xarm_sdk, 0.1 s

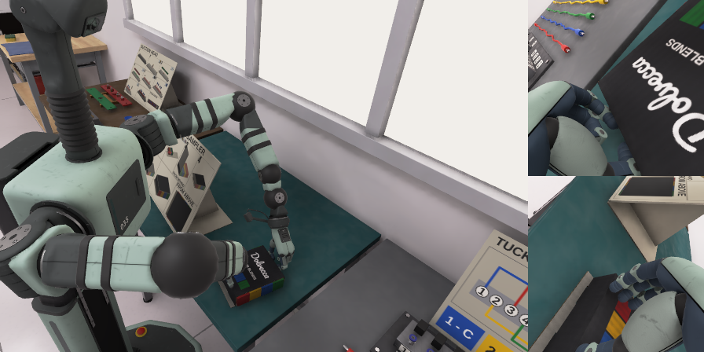R 341 46 919, 14 9 -99, -54 84 0, 59, tips 13 3 104, 18 75 106, 3 74 105, -11 75 102. L 471 138 880, -13 -11 -98, -61 79 0, 9, tips 15 -24 90, 15 -55 92, 5 -36 62, -8 -34 56. Base. Camera 486 -536 1689, -8 81 -59, 99 14 6
right.set_servo_cartesian([341.1, 46.1, 919.0, -179.8, 9.5, -147.6])
right.set_gripper_position(618)
right.move_thumb(12.7, 3.5, 104.1)
right.move_index(17.8, 75.0, 105.6)
right.move_middle(3.0, 74.4, 105.2)
right.move_ring(-10.9, 75.1, 102.1)
left.set_servo_cartesian([470.6, 138.0, 880.4, -179.8, -10.0, -142.2])
left.set_gripper_position(99)
left.move_thumb(14.6, -23.7, 90.3)
left.move_index(14.6, -54.9, 92.0)
left.move_middle(5.2, -36.5, 62.3)
left.move_ring(-8.3, -33.8, 55.7)
base.move(0.0, 0.0, 0.0)

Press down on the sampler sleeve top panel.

right.set_servo_cartesian([345.2, 48.8, 918.0, -180.2, 9.8, -147.7])
right.move_index(17.8, 74.9, 105.7)
right.move_middle(2.9, 74.6, 105.2)
right.move_ring(-10.8, 74.9, 102.0)
left.set_servo_cartesian([470.6, 137.9, 880.6, -179.8, -10.0, -142.2])
left.set_gripper_position(98)
left.move_thumb(14.2, -23.7, 90.4)
left.move_index(14.6, -54.7, 91.9)
left.move_middle(5.3, -36.6, 63.2)
left.move_ring(-8.5, -33.8, 56.2)
